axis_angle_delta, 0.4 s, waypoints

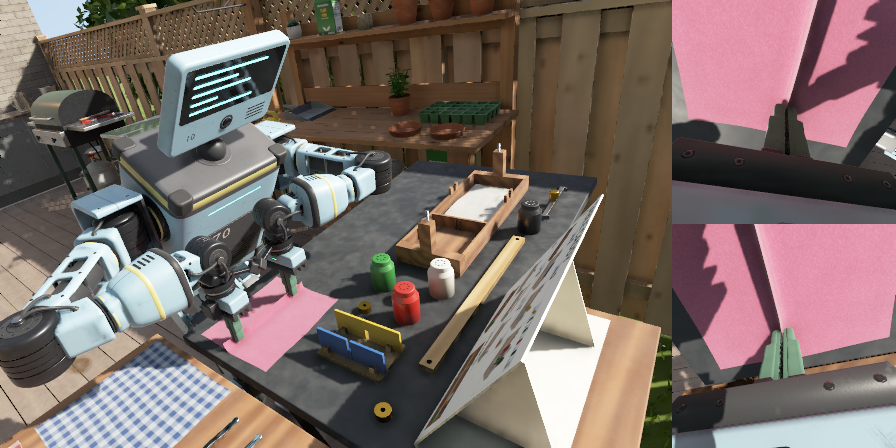R 337 -200 819, 0 0 -100, 100 0 0, 2. L 340 -26 820, 0 0 -100, -100 0 0, 2. Base. Camera 1030 -545 1425, -61 64 -47, 77 62 -17

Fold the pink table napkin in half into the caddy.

right position: 0.0 0.0 2.6; rotation: -0.61 -0.79 0.09 0.5; gripper: 0.0
left position: -0.1 0.0 2.5; rotation: 0.78 0.14 0.61 0.9; gripper: 0.0
base: 0.0 0.0 0.0
